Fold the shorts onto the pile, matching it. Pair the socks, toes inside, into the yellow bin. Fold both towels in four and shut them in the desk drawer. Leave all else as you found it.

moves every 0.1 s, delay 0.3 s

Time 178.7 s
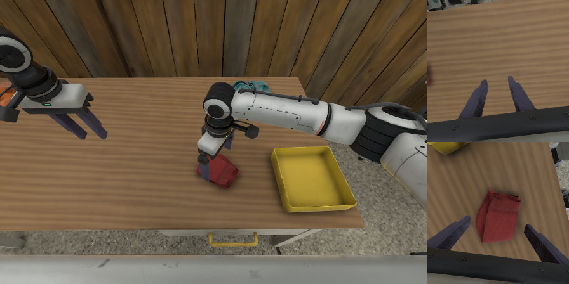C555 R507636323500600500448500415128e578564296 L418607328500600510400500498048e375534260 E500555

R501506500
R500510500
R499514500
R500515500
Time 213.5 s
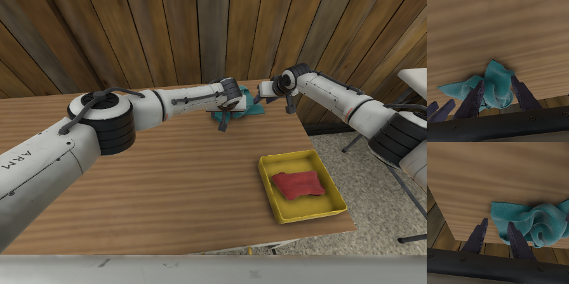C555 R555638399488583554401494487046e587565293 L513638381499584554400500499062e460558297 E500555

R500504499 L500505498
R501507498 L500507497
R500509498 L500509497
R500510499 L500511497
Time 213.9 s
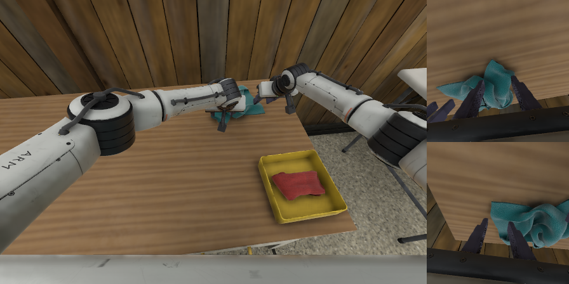C555 R555638399489584554401495487046e587565294 L513639382499584555400500499062e460558297 E500555

R500511499 L500511498
R500510499 L500510500
R500510499 L500510500
R500508500 L500508499
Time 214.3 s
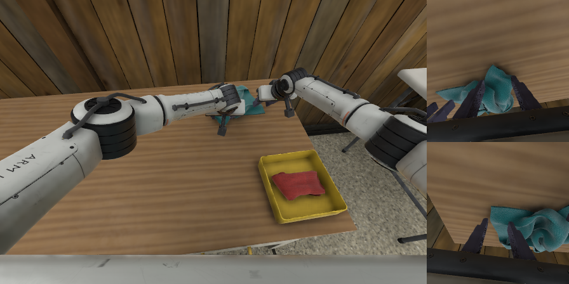C555 R555642398489584554401495487046e586567293 L513643380499584555400500499062e461561296 E500555

R500506500 L500506500
R500503500
hold
hold
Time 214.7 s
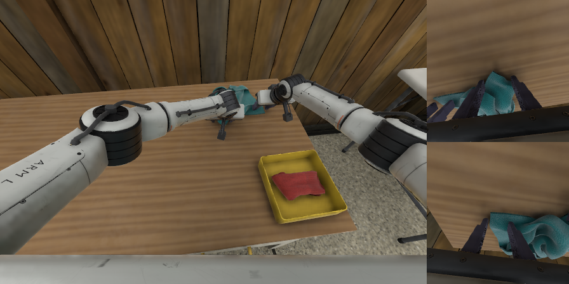C555 R555646398489584554401495487046e584568293 L513647380499584555400500499062e462563295 E500555

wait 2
R500501501 L500501500
R499502502 L500502500
R499502502 L501503501
R500503501 L500503502
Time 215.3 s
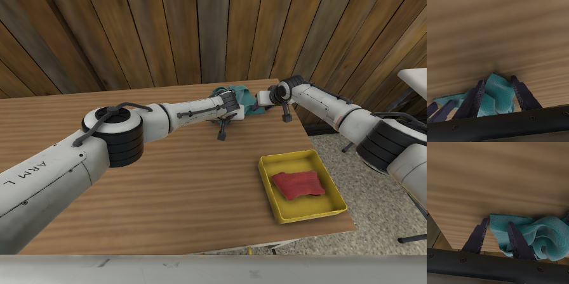C555 R555647398489584554401495487046e583569293 L513648380499584555400500499062e463564295 E500555

L500503502
L500503502500500500503
R500503501 L499503501500500500503
R499503501500500500493 L499503501501500500494
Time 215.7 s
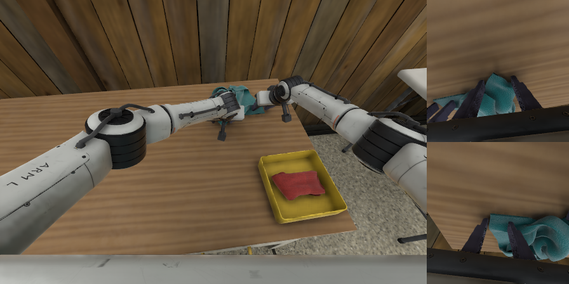C555 R555647399488583554401495487046e581569294 L513648381499584555400500499062e464564294 E500555

R498503501500500501500
R497503500500500501492
R496503500 L500503502499500501492
R496503500499500501500
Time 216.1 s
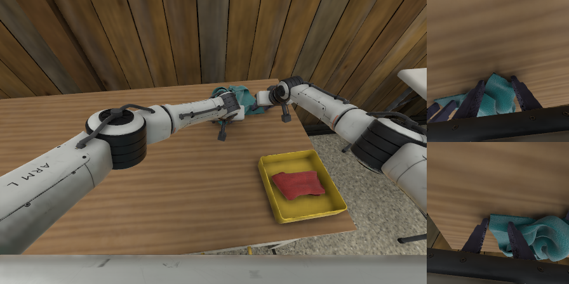C555 R555648399488583554401495487046e581569294 L513648381499583555400500499065e464564294 E500555

R497503500499500501492 L498503501500499500492
R496503500499500501500
R497504499499500501492 L497503502500500500492
R496504499499500502500
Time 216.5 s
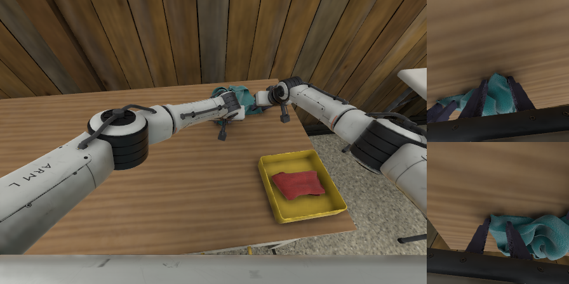C555 R553648399487583554401493487038e580569294 L513648381499584555400500499048e465564294 E500555

R497504499499500503492 L498504502500500500492
R496504499499499503500 L498504502
R497505500499500503495 L499504501500500500492
L499503501
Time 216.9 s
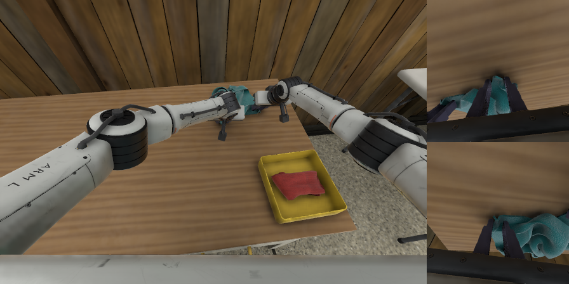C555 R552648399485583554401490487022e580569294 L514648381500584555400500499032e465564294 E500555

R499504500499500501496 L499504501500500500492
R499504499
L499504501500500500497
L499503501
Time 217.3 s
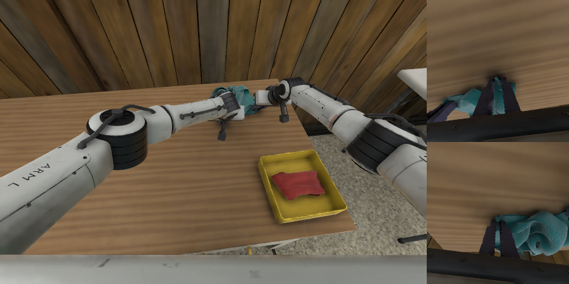C555 R551648399481582553402486487010e579570294 L513648381499584555400500499018e465564294 E500555

R500505500499500499497
hold
hold
L499504501500500500497
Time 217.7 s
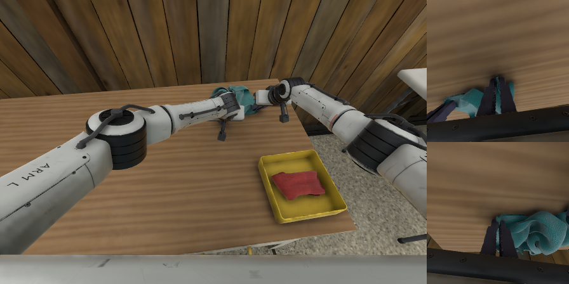C555 R551648399480582553402485487007e580570294 L513648381500583555400500499009e464564294 E500555

L499504501500500500497
hold
hold
L499503501499500501497
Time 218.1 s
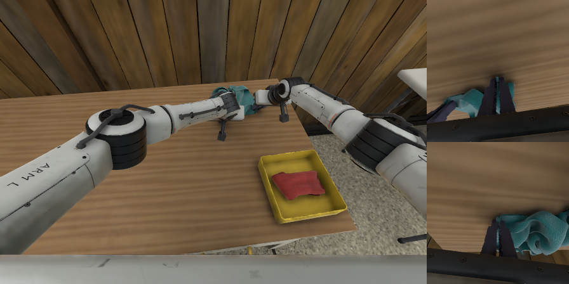C555 R551648400481583553402486487006e579570294 L513648381500583555400500499007e464564294 E500555

hold
L499504501500499500500
hold
hold
hold
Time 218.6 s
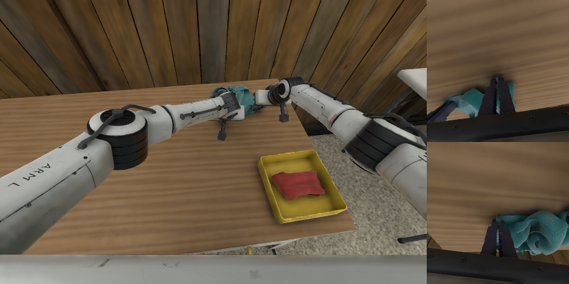C555 R551648400481583553402486487006e579570294 L513648381499584555400499499007e465564294 E500555

R500498498500499499500 L498497501500499499500
R501491498500498498500 L496489501500498498500
R502481499501498498500 L494477500501498497500
R502471499501497497500 L492470499501497496500
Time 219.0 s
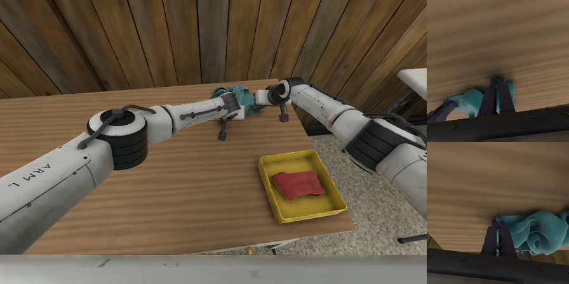C555 R551648400481583553402486487006e579570294 L513648381499583555400500498007e465564294 E500555

R502469498501497497500 L490469500501497495500
R501471498502497498500 L490469500502498496500
R499471498502497500500 L489470499502499497500e472481506
R497470497502498502500 L489470498502500498500
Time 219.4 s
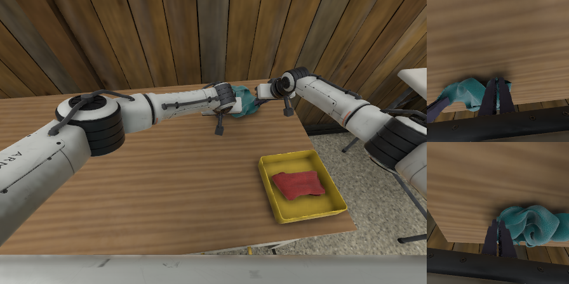C555 R551638398482583554402490483005e586567293 L510638380501583556400505494006e455560298 E500555

R495470495503499502500 L487470498503501499500
R494470494503499502500 L487471498503501499500
R493471493503498502500e515489497 L486471498503501499500
R492471493502498502500 L487471497503501499500
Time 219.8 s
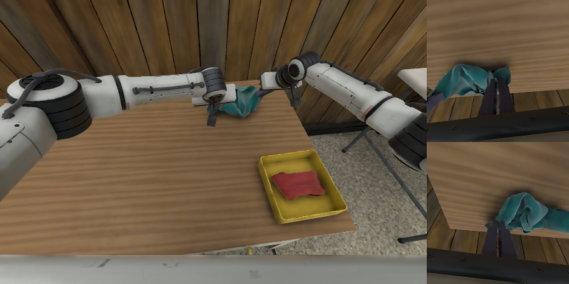C555 R551625397480580556403490480005e594563291 L505624380504580559401510494006e442552300 E500555

R491472492502499502500 L486472497503501499500
R490471491503499502500 L486472496503502499500
R490471490503498502500 L486471496503502499500e477484496
R490471490502498502500 L486472496503501499500e478484495
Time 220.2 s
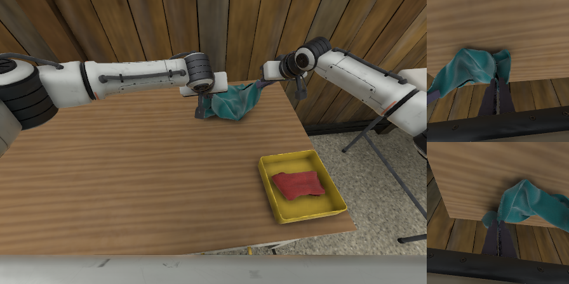C555 R547611394477577559403488477005e601560290 L499611378506577563401512496006e431547300 E500555

R490472490502498502500 L486472495502501499500e481486495
R490471490503498502500 L486471496503501499500e481487494
R491471489503499502500 L487471496503501499500
R491471489503500501500 L487472494503501500500
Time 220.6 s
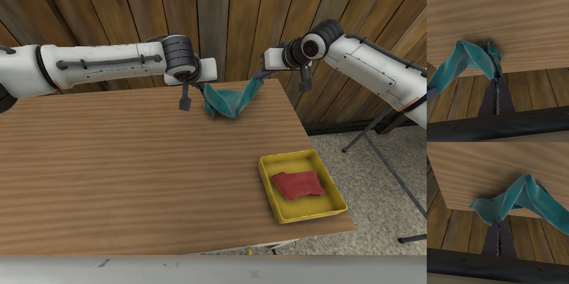C555 R543598389473574562404487475005e605556288 L492598376509574567401513499006e421540298 E500555

R491471489503500501500 L487471493503500501500
R490472488503499501500 L487472492503500501500
R491472488503499500500 L488471492503500500500
R491472487503500500500 L488471491503500500500e486484491
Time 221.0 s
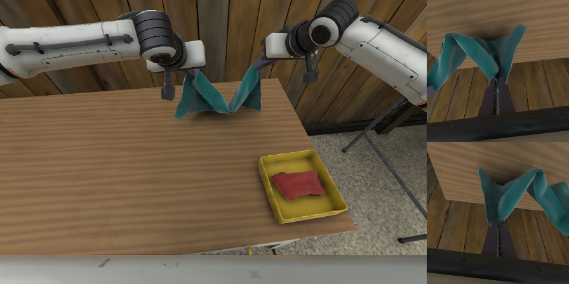C555 R539585384472570565405486474005e608553287 L486585374511570570401514501006e412534295 E500555

R490472487503500501500e502488501 L488473489503500501500
R490472486503500501500 L488473488503500501500
R491473485503499500500 L488473488503500500500
R490473485503499500500 L489473488503500500500
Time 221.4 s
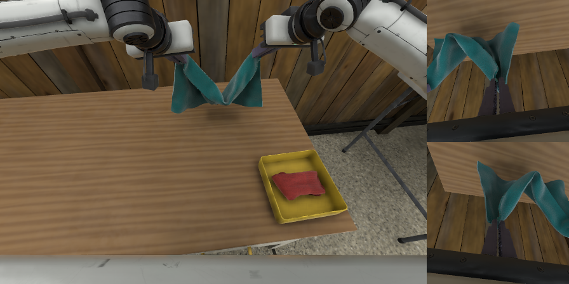C555 R535572379471567568405486473005e610550287 L481572370510567574401514501006e406529291 E500555

R490473485503500501500 L489474487503500501500
R489474484503500501500 L489474486503500501500
R489474484503499500500 L490474486503500500500
R490474484503500500500 L490474485503500500500
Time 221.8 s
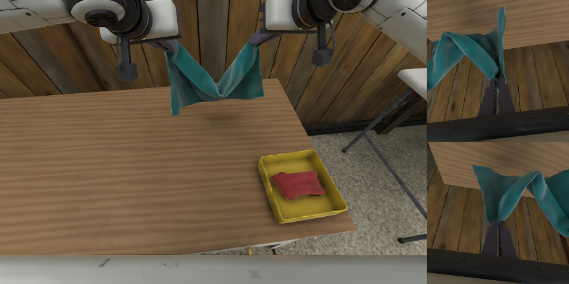C555 R531560372470563571405487472005e610545287 L476560364510563577401513502006e399524287 E500555

R490475483503500500500 L490474484503500501500
R490476483503500500500 L491476485503500501500e491487488
R492480486 L492481488e493490490
R494486490501499501500e499491501 L495486491501500500500
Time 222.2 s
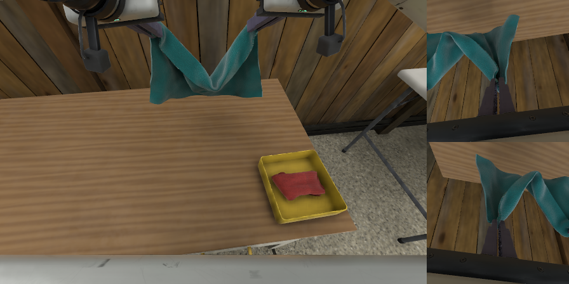C555 R526549365470560574405488471005e609541288 L471548357510560580401512503006e394520282 E500555

R496493496e500494500 L497493496
hold
R500500500
hold
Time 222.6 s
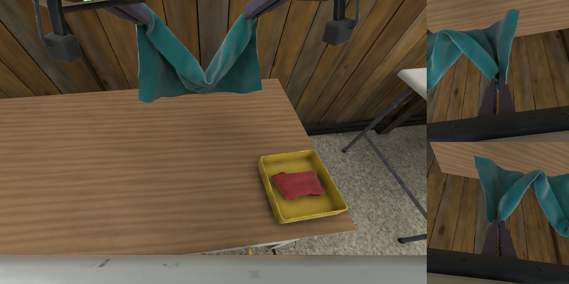C555 R523541359469558576405488471005e608536290 L468540352510557581401512503006e391516278 E500555

hold
hold
hold
hold
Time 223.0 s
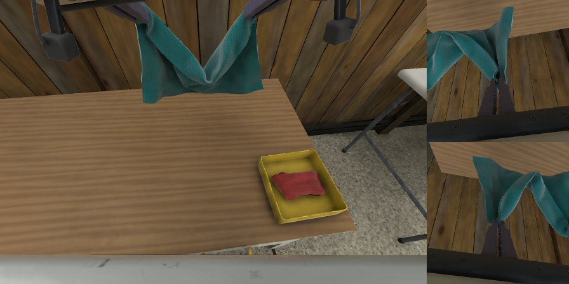C555 R523541359469558576405488471005e608536290 L468540352509557581401512503006e391516277 E500555

hold
hold
hold
hold
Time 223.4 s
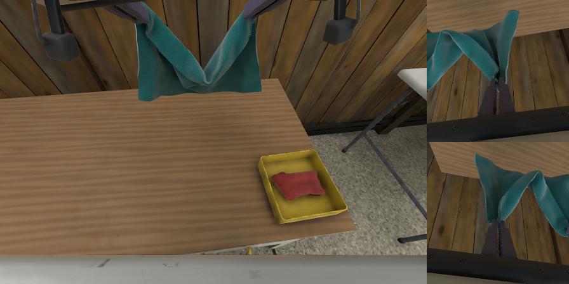C555 R523541359469558576405488471005e608536290 L468540353509557581401512503006e391516277 E500555

hold
hold
hold
hold
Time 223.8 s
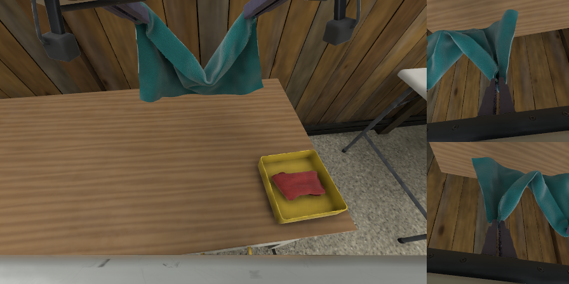C555 R523541359469558576405488471005e608536290 L468540353509557581401512503006e391516277 E500555

hold
hold
hold
hold
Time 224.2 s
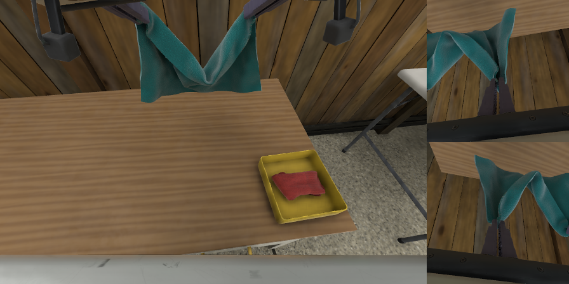C555 R523541359469558576405488471005e608536290 L468540353509557581401512503006e391516277 E500555

hold
hold
hold
hold
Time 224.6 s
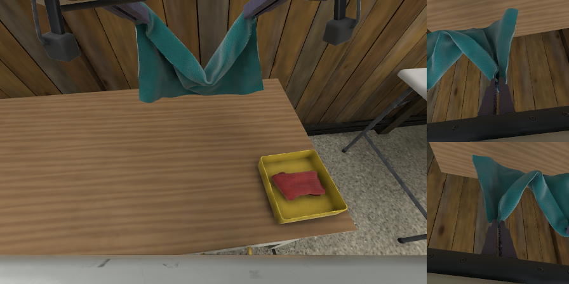C555 R523541359469558576405488471005e608536290 L468540353509557581401512503006e391516277 E500555

hold
hold
hold
hold
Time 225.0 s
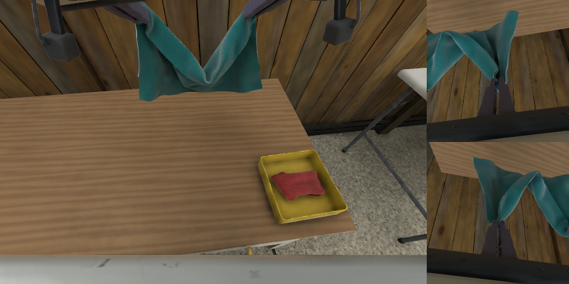C555 R523541359469558576405488471005e608536290 L468540353509557581401512503006e391516277 E500555

hold
hold
hold
hold
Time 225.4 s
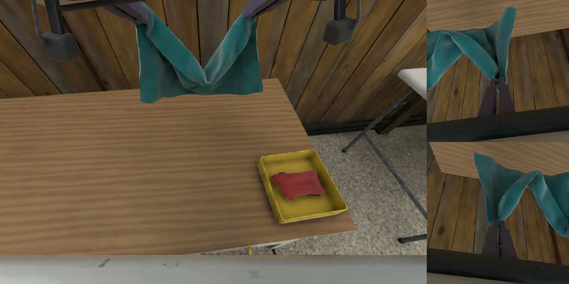C555 R523541359469558576405488471005e608536290 L468540353509557581401512503006e391516277 E500555

hold
hold
hold
hold
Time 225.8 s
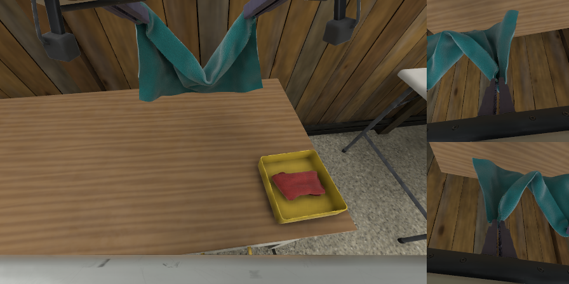C555 R523541359469558576405488471005e608536290 L468540353509557581401512503006e391516277 E500555

hold
hold
hold
hold
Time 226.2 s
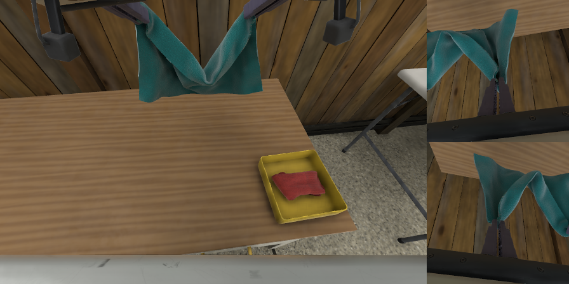C555 R523541359469558576405488471005e608536290 L468540353509557581401512503006e391516277 E500555

hold
hold
hold
B499500501
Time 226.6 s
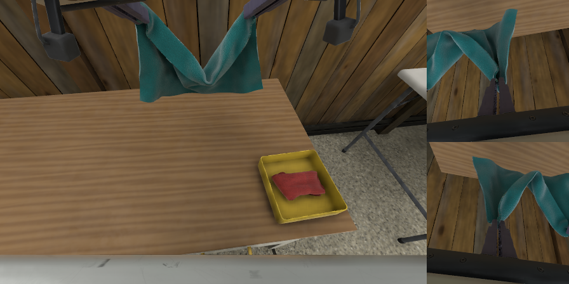C555 R523541359469558576405488471005e608536290 L468540353509557581401512503006e391516277 E500555

B491500505
B477500512
B462499520
B451499525
